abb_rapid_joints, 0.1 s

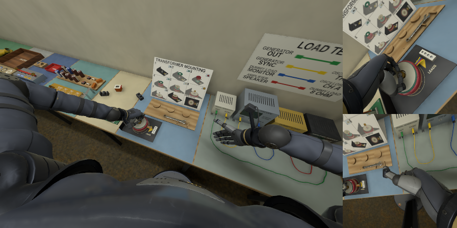R joints 53 75 -82 139 58 -51 125, 342 -149 228, -14 80 -58, 60 -40 -70, 30, tips 86 61 87, 21 106 124, 4 107 125, -13 107 121, -29 103 103. L joints 87 57 -143 105 -3 -17 95, 444 285 63, -3 1 -100, -87 50 3, 7, tips 18 -31 106, 18 -63 108, 7 -44 74, -10 -40 66, -21 -39 60. Torso joints 857. Base. Head 10 57. Camera 119 12 734, 53 9 -84, 17 -99 0
T_ROB_R: MoveAbsJ [52.8,74.9,-82.0,138.6,58.2,-51.3,125.1], vmax, fine, tool0;
T_ROB_R: g_MoveTo 30.3;
T_ROB_R: Set_thumb [85.6,61.2,87.4];
T_ROB_R: Set_index [20.8,106.3,124.0];
T_ROB_R: Set_middle [3.7,106.5,124.9];
T_ROB_R: Set_ring [-12.8,106.6,121.4];
T_ROB_R: Set_little [-29.0,103.0,102.8];
T_ROB_L: MoveAbsJ [86.8,57.4,-143.0,104.6,-3.4,-17.4,94.9], vmax, fine, tool0;
T_ROB_L: g_MoveTo 7.5;
T_ROB_L: Set_thumb [17.5,-31.0,106.3];
T_ROB_L: Set_index [17.7,-63.1,107.7];
T_ROB_L: Set_middle [6.7,-43.8,73.8];
T_ROB_L: Set_ring [-9.7,-40.2,65.7];
T_ROB_L: Set_little [-21.5,-38.8,59.6];
Set_torso [857.0];
Set_base [0.0,0.0,0.0];
Set_head [9.7,57.5];

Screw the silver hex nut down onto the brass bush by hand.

T_ROB_R: MoveAbsJ [53.0,74.9,-81.9,138.7,58.3,-51.5,125.2], vmax, fine, tool0;
T_ROB_R: g_MoveTo 30.2;
T_ROB_R: Set_thumb [85.5,61.2,87.5];
T_ROB_R: Set_index [21.1,105.6,124.2];
T_ROB_R: Set_middle [3.7,106.5,124.8];
T_ROB_R: Set_ring [-12.9,106.7,121.3];
T_ROB_R: Set_little [-28.2,104.3,102.2];
T_ROB_L: MoveAbsJ [83.6,58.7,-138.5,106.8,1.3,-25.1,95.1], vmax, fine, tool0;
T_ROB_L: g_MoveTo 7.4;
T_ROB_L: Set_thumb [17.5,-31.2,106.3];
T_ROB_L: Set_index [17.8,-62.9,107.7];
T_ROB_L: Set_middle [6.6,-44.1,73.5];
T_ROB_L: Set_ring [-9.7,-40.2,65.6];
T_ROB_L: Set_little [-21.3,-38.8,59.7];
Set_torso [855.7];
Set_head [9.6,57.4];
